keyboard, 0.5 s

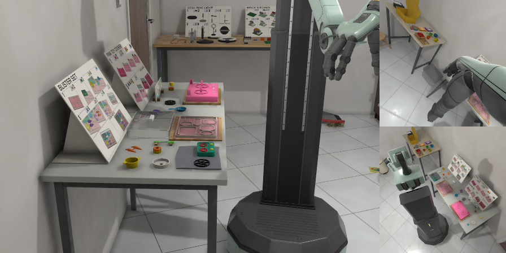R 453 270 1145, 2 100 -7, -95 0 -32, 115, tips 19 -13 148, 27 125 149, 5 126 150, -16 126 145. Base. Camera 601, 0 35 94, 100 1 0

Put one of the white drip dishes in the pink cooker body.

B 96 0 -0.1
